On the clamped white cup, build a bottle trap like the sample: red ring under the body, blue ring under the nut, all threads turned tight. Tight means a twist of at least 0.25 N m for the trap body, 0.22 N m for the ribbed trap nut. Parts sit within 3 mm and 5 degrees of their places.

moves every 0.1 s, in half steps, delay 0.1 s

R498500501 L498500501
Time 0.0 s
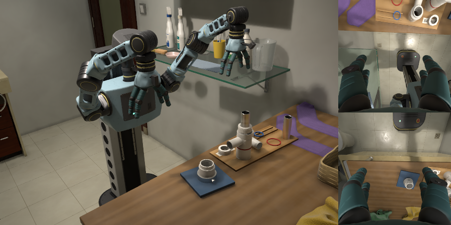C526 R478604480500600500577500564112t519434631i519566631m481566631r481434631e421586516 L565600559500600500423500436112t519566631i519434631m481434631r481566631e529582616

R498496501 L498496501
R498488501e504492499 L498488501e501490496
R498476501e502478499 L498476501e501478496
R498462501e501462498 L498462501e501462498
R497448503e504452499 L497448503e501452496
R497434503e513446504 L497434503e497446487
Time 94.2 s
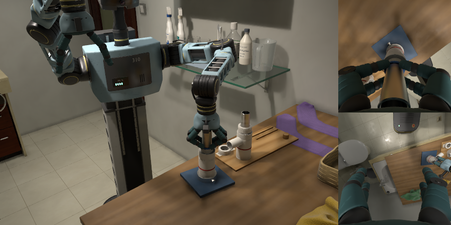C526 R440553443500600500593500537112t519434631i519566631m481566631r481434631e398535496 L524636461501600498401501514015t519515609i519484610m481484609r481515609e548575535

hold
hold
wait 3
Lt500498499i500502499m500503498r500498499
Lt500499500i500501500m500501500r500499500
Lt500502500i500498500m500498500r500502500
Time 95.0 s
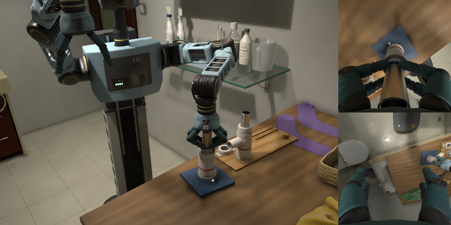C526 R440553443500600500593500537112t519434631i519566631m481566631r481434631e398535496 L524636461501600498401501514015t519515609i519484610m481484609r481516609e548575535

Lt500504500i500496500m500496500r500504500
Lt500505500i500495500m500495500r500505500
Lm500497500
hold
Li500499499
Lt500503500i500497499m500497500r500503500
L499494502
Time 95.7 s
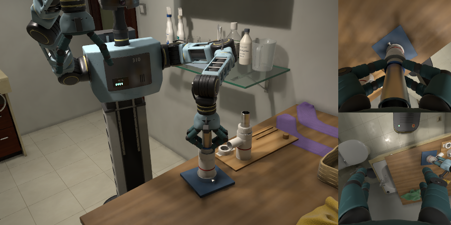C526 R440553443500600500593500537112t519434631i519566631m481566631r481434631e398535496 L524636461501600498401501514026t519521609i519479609m481479609r481521609e548575535

L499488502t500505501i500496501m500496501r500504501
L499482502t500503501
L499480504
Lm500499500
Lr500501500
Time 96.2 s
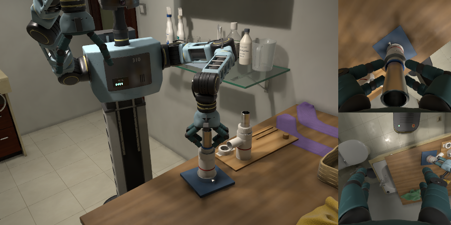C526 R440553443500600500593500537112t519434631i519566631m481566631r481434631e398535496 L524633461501600498401501514034t519525610i519475610m481475610r481525610e548574535

hold
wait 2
Lt500504505i500496505m500496505r500504505
Lt500515515i500485515m500485515r500515515
Lt500527520i500471520m500471520r500529520
Lt500533514i500467515m500467515r500533515
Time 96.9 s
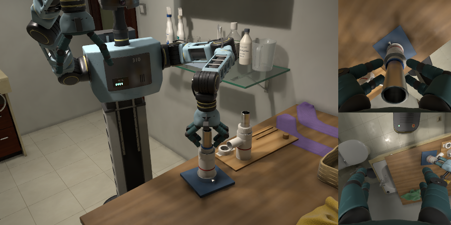C526 R440553443500600500593500537112t519434631i519566631m481566631r481434631e398535496 L524633461501600498401501514054t519536621i519466620m481466620r481535620e548573535

Lt500522506i500473507m500473507r500526507
hold
Lt500505500m500494500
hold
L499496502t500499500i500503500m500503500r500497500
L497478503500490500500t500488500i500512500m500512500r500488500
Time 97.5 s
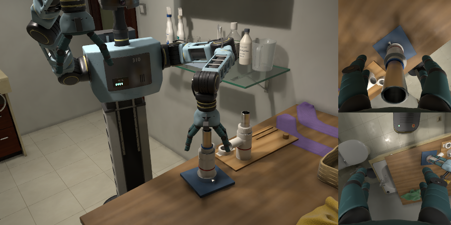C526 R440553443500600500593500537112t519434631i519566631m481566631r481434631e398535496 L524633461501600498401501514112t519566631i519434631m481434631r481566631e548573535

L496454505500478500500
L488432520500448500500t500490499i500511499m500511499r500489499
L478422533500416500500t500490499i500510499m500511499r500490499
L470422546500390500500t500489500i500511500m500511500r500489500
L469428551500374500500t500488500i500512500m500512500r500488500
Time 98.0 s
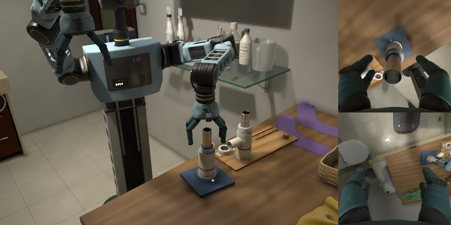C526 R440553443500600500593500537112t519434631i519566631m481566631r481434631e398535496 L522623463501600498401501486082t519548631i519450631m481451631r481549631e549568537

L471434552500368500500t500489500i500512500m500512500r500488500e503454526
L471440552502366501500t500498500i500503500m500504500r500497500e499454525
L473442551502366501500t500494500i500509500m500509500r500491500
L475446551502366501500t500499500i500501500m500501500r500499500
L479450552500366500500t500495500i500506500m500506500r500494500
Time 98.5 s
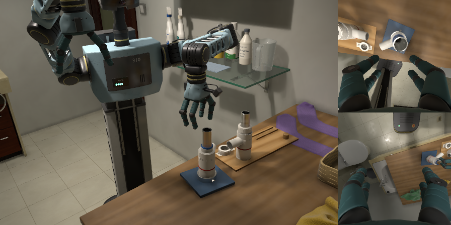C526 R440553443500600500593500537112t519434631i519566631m481566631r481434631e399536496 L517611473502600499445501416058t519536631i519463631m481464631r481537631e549560543

L484452556500366500500t500499500i500502500m500502500r500498500
L490458557499366502500m500501500r500499500e509464540
L500462560499366502500e512466545
L509474563499366502500m500499500e516470552
L519482564499366502500
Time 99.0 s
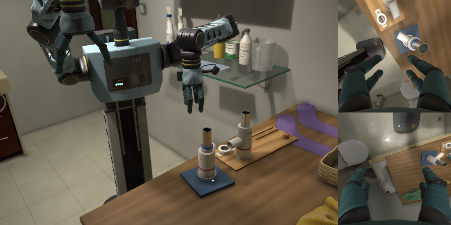C526 R440553443500600500593500537112t519434631i519566631m481566631r481434631e399535496 L515603483502600500529500404054t519535631i519465631m481466631r481534631e551553551

L533490561499364502500
L542496556500366500500
L552498550500366500500
L558500544500366500500e522496556
L566498537500366500500e520498555
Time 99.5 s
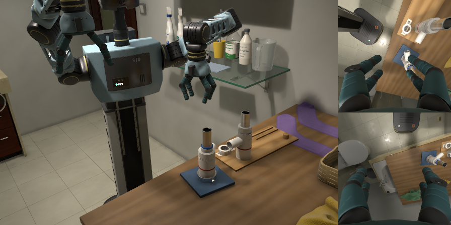C526 R441553443500600500593500537112t519434631i519566631m481566631r481434631e399536496 L522601493501600500592499461054t519535631i519465631m481465631r481535631e556551563

L572498531500366500500e518500553
L582504527500366500500e517506549
L587514525500368500500e519510545
L585546522500386500500e525528538
L579582520500410500500e533552530
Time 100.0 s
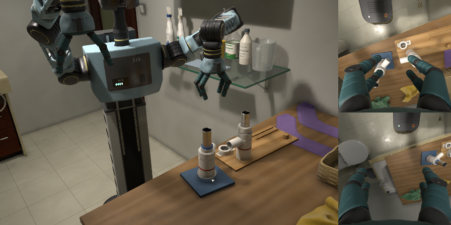C526 R441553443500600500593500537112t519434631i519566631m481566631r481434631e399535496 L537602499500600500589500546054t519535631i519465631m481465631r481535631e560552573

L558622514501444498500e539572517
L537650510501470498500e536578504
L517664505e531578494
L505668504e523574486
L499654504e516564482
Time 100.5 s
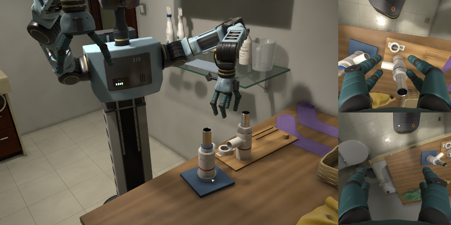C526 R441553443500600500593500537112t519434631i519566631m481566631r481434631e398535496 L546627501500600501569499572054t519535631i519465631m481465631r481535631e567566574

L496636505e513560485
L497608503e509552484
L497582503e506538487
L498552501e503522490
L497528503498500499500
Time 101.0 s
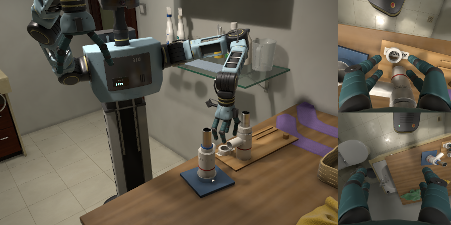C526 R441553443500600500593500537112t519434631i519566631m481566631r481434631e398535496 L546650501500600501569499572054t519535631i519465631m481465631r481535631e568575571

L498512501
hold
hold
hold
hold
hold
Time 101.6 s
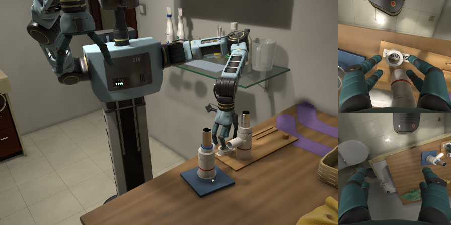C526 R441553443500600500593500537112t519434631i519566631m481566631r481434631e398535496 L546653501501600500569500572054t519535631i519465631m481465631r481535631e568576571

hold
hold
L498498501
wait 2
L498522501500494500500
L498544501500490500500
L497558503499490502500
L497558503e501532488
L498540501
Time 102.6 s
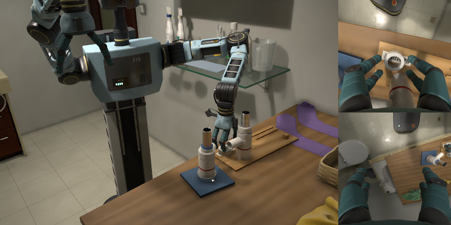C526 R441553443500600500593500537112t519434631i519566631m481566631r481434631e398535496 L546660501500600500566500575054t519535631i519465631m481465631r481535631e568578570

hold
L498508501
Lt500494500i500506500m500506500r500494500
Lt500488500i500512500m500512500r500488500
Lt500488500i500512500m500512500r500488500
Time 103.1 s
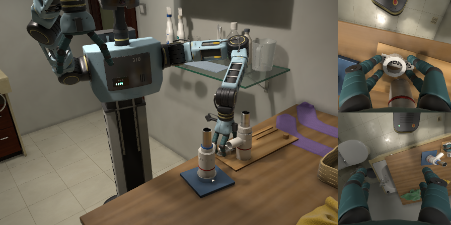C526 R441553443500600500593500537112t519434631i519566631m481566631r481434631e398535496 L546663501500600500566500575038t519527631i519472631m481472631r481528631e569580569

Lt500494499i500510498m500509498r500491498
Lt500487496i500521493m500521493r500479493
Lt500479492i500532486m500532486r500468486
hold
Lt500481493i500529487
Lt499483494i500528488m500528488r500471488
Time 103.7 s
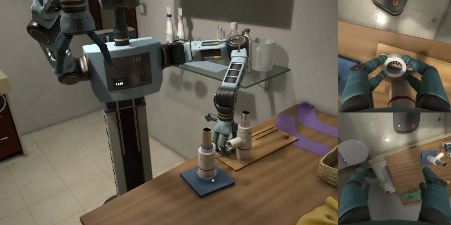C526 R441553443500600500593500537112t519434631i519566631m481566631r481434631e398535496 L546663501500600500566500575029t519522630i519477631m481477631r481523631e569580569

Lr500472488
Lt499484494i500527489m500527489r500473489
Li500526489
Lm500526489
L499494502
L499474502
L498446501
L498406501
L498372501
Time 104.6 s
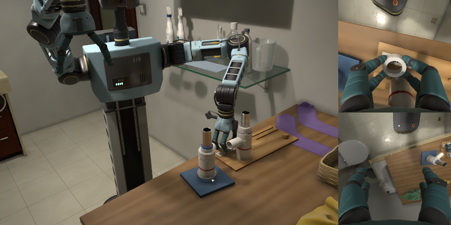C526 R441553443500600500593500537112t519434631i519566631m481566631r481434631e398535496 L546657501500600500566500575030t519522630i519477631m481477631r481523631e569579571

L498346501501502498500
L496330501e494452515
L496324501502504501500e490448506
L493324494502504501500e485444494
L487332471e477440464
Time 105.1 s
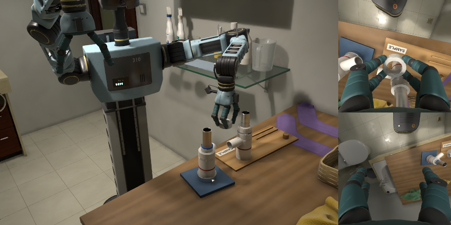C526 R441553443500600500593500537112t519434631i519566631m481566631r481434631e399535496 L546626501500600499567500575030t519522630i519477631m481477631r481523631e568571575

L479348442e465434434
L467384403500504500500
L455422371
L448458352500504500500
L446482347
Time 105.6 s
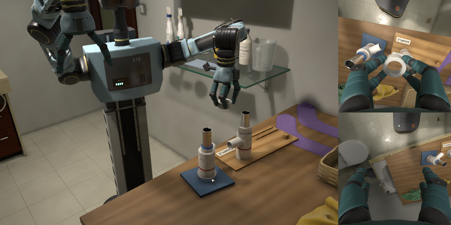C526 R441553443500600500593500537112t519434631i519566631m481566631r481434631e399535496 L541605484500600501568500573030t519522630i519477631m481477631r481523631e559560557

L451498359
L455506379498502499500
L466512407
L475516435
L486514463
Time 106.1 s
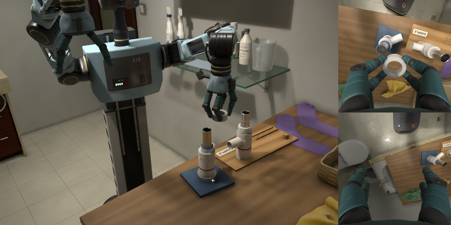C526 R440553443500600500593500537112t519434631i519566631m481566631r481434631e398535496 L534606461499600501569499572030t519522630i519477631m481477631r481523631e544561536

L493510481
hold
hold
hold
L499500504498500499500
hold
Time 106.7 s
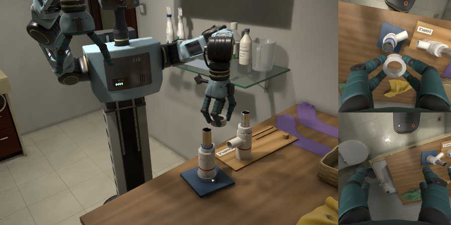C526 R440553443500600500593500537112t519434631i519566631m481566631r481434631e398535496 L533607459500600500569500572030t519522630i519477631m481477631r481523631e542562534

hold
hold
L499498502
hold
hold
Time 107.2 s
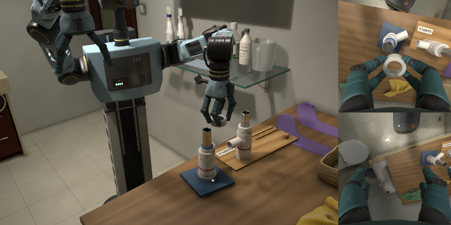C526 R440553443500600500593500537112t519434631i519566631m481566631r481434631e398535496 L533607459500600500569500572030t519522630i519477631m481477631r481523631e542562535

hold
hold
hold
L499500504
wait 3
L485504508
L471508513
L456514517i501527489m501527489r501473488
L451518519
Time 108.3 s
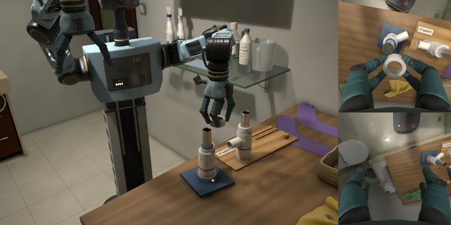C526 R441553443500600500593500537112t519434631i519566631m481566631r481434631e398535496 L531608459500600500569500572030t519522630i519477631m481477631r481523631e543562535

L458522517
L469522514502502501500
L481518507
hold
L495504503
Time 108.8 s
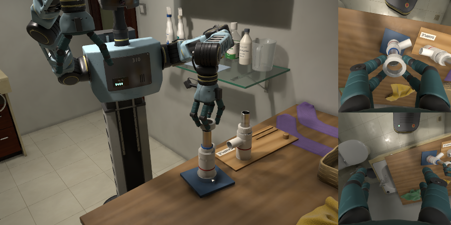C526 R440553443500600500593500537112t519434631i519566631m481566631r481434631e398535496 L524612462500600500570500572030t519522630i519477631m481477631r481523631e544562536

hold
hold
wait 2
L499504502
L499508502
L499512502
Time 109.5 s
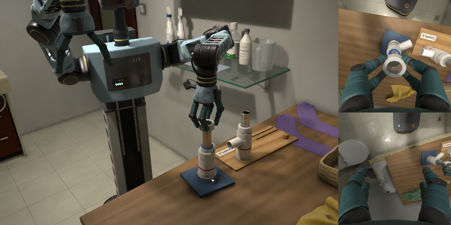C526 R440553443500600500593500537112t519434631i519566631m481566631r481434631e398535496 L524613462500600501570500572030t519522630i519477631m481477631r481523631e544562536

L499514502
L499516502
L499516502
L499514502
L499514502
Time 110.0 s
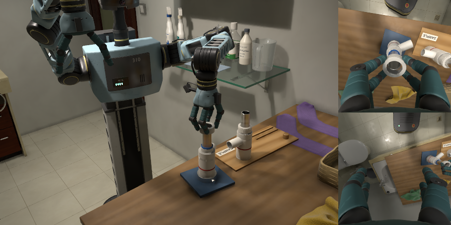C526 R440553443500600500593500537112t519434631i519566631m481566631r481434631e398535496 L524616461500600501570500572030t519522630i519477631m481477631r481523631e544564535

L499514502
L499516504
L499516504
L499516504
L499516502
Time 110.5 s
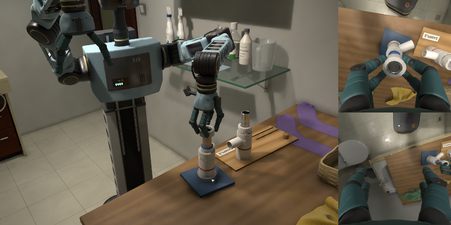C526 R440553443500600500593500537112t519434631i519566631m481566631r481434631e398535496 L524619461500600501570500572030t519522630i519477631m481477631r481523631e545565535

L499516502
L499514502
L499514502
L499514504
L499516504
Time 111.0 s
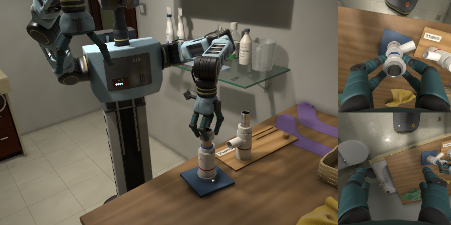C526 R440553443500600500593500537112t519434631i519566631m481566631r481434631e398535496 L524622461500600501570500572030t519522630i519477631m481477631r481523631e545566535

L499516504
L499516502t499484495i501527488m501528488r501473488
L499516502
L499514502
L499514502i501527489m501527489r501473489
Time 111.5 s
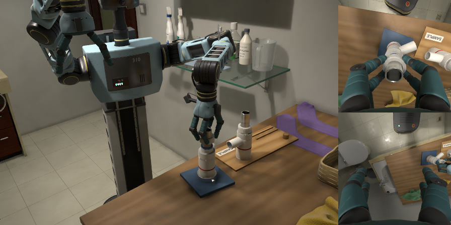C526 R440553443500600500593500537112t519434631i519566631m481566631r481434631e398535496 L524625461500600501570500572030t519522630i519477630m481477631r481523631e546567535

L499514502
L499516504
L499516504
L499516504
L499514502
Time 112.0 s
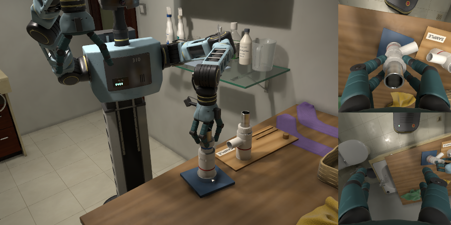C526 R440553443500600500593500537112t519434631i519566631m481566631r481434631e398535496 L524628461500600501570500572030t519522630i519477630m481477631r481523631e546568535

L499514502
L499514502
Lt500485495i501526489m501527489r501473489
L499508504
L499498502
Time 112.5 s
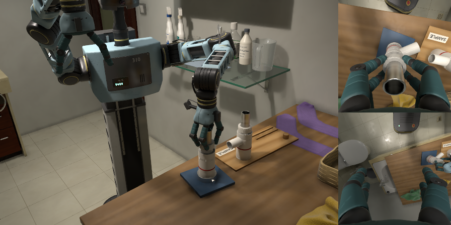C526 R440553443500600500593500537112t519434631i519566631m481566631r481434631e398535496 L524630461500600500570500572030t519523630i519477630m481477630r481523631e546569535

hold
hold
L501494504
hold
hold
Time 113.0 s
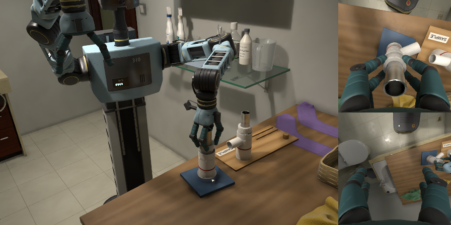C526 R440553443500600500593500537112t519434631i519566631m481566631r481434631e398535496 L524631461500600500570500572030t519522630i519477630m481477630r481523631e546569535

L501496504500548500500t499485495i501526489m501527489r501473489
L501500504500596500500i501526489m501527489r501473489
L501502504500638500500i501526489m501526489r501473489
L499502504500656500500i501526489m501527489r501473489
L499502504500662500500i501526489m501527489r501473489
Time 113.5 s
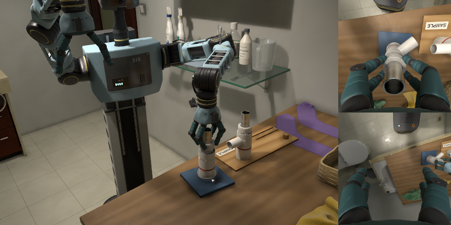C526 R440553443500600500593500537112t519434631i519566631m481566631r481434631e398535496 L524630461500600500594500533030t519522630i519477630m481477630r481523631e547571535

L499502504500664500500i501526489m501527489r501473488
L501500504500666500500i501526489m501527489r501473489
L501498504500666500500i501526489m501527489r501473489
L501498504500666500500i501526489m501527489r501473488
L501498504500666500500i501526489m501527489r501473488e499506498
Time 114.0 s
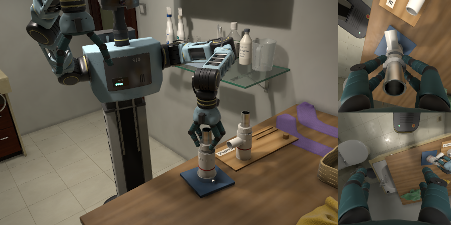C526 R440553443500600500593500537112t519434631i519566631m481566631r481434631e398535496 L524630461500600501574501433030t519523630i519477630m481477630r481523631e548574535

L499498504500666500500i501526489m501527489r501473488
L499500504500666500500i501526489m501527489r501473488
L499500504499666502500i501527489m501527489r501472488
L501500504499668502500t499484495i501527489m501527489r501472488
L501500504499668502500i501527489m501527489r501472488
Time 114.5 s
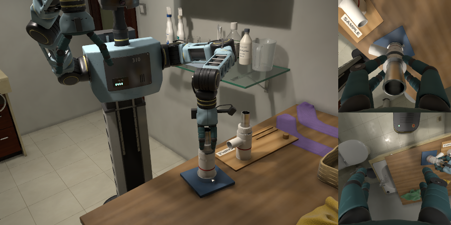C526 R440553443500600500593500537112t519434631i519566631m481566631r481434631e398535496 L524630461500600501476501403030t519523630i519477630m481477630r481523631e548575534

L501498504498666499500i501527489m501527489r501472488
L500498506498666499500i501526489m501527489r501472488
L500498506500666500500i501526489m501527489r501472488
L501500504500666500500i501526489m501527489r501473488
L501500504500666500500t499484495i501526489m501526489r501473488e497502497
